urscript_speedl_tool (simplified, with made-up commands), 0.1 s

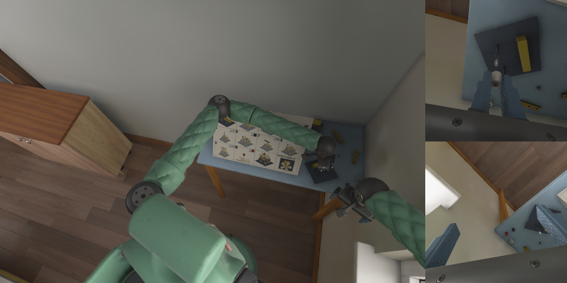R 361 947 194, 0 100 0, -68 0 74, 110. L 385 1161 447, 20 98 -6, 27 0 96, 14. Base. Camera 1296, -13 87 48, 99 15 0

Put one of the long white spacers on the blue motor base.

right: speedl(in_tool([0.002, 0.004, -0.001, 0.00, 0.00, 0.00]), a=5)
right: rq_move(0)
left: speedl(in_tool([0.006, 0.007, 0.044, 0.00, 0.00, 0.00]), a=5)
left: rq_move(231)
set_base([0.000, 0.000, 0.00])
